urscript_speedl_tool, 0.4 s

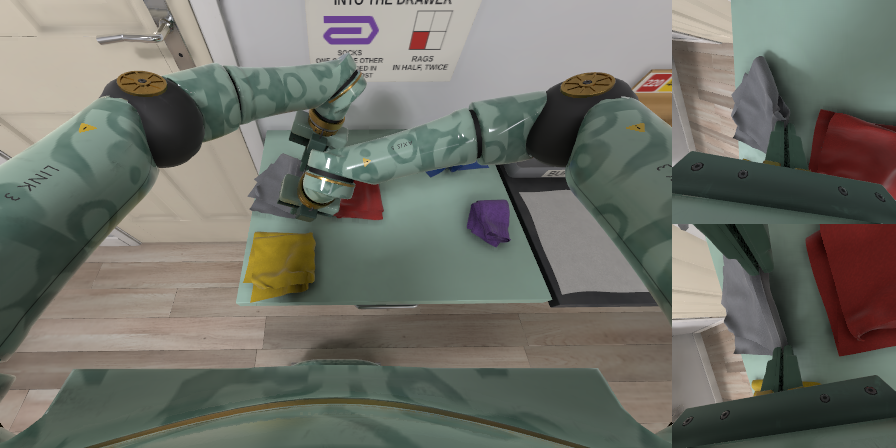R -88 484 313, -39 88 26, 91 41 -3, 2. L -70 453 415, -37 93 -5, 93 36 -10, 3. Base. Head 0 60. Camera 1270, 0 87 50, 100 0 0

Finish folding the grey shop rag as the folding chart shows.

speedl(in_tool([0.007, 0.061, -0.021, -0.18, -0.23, -0.13]), a=5) # right
rq_move(255) # right
speedl(in_tool([0.019, 0.061, 0.038, -0.14, -0.10, -0.13]), a=5) # left
rq_move(254) # left
set_base([0.000, 0.000, 0.000])
set_head([0.00, 0.00])
